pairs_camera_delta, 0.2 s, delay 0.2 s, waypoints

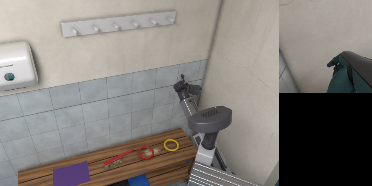R 423 -31 1898, 15 11 98, 98 6 -16, 60, tips 15 -6 122, 16 101 119, 6 36 87, -9 31 79, -19 32 71. Camera 1750, 3 -79 -61

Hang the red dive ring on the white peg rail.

position x=-38 y=+36 z=+27 rotation rx=-0.8 ry=-3.6 rz=-14.1 grip=-24 thumb thumb_x=+0 thumb_y=+17 thumb_z=+0 index index_x=-1 index_y=-17 index_z=+4 middle middle_x=+0 middle_y=+0 middle_z=+0 ring ring_x=+0 ring_y=+0 ring_z=+0 little little_x=+1 little_y=+0 little_z=+0
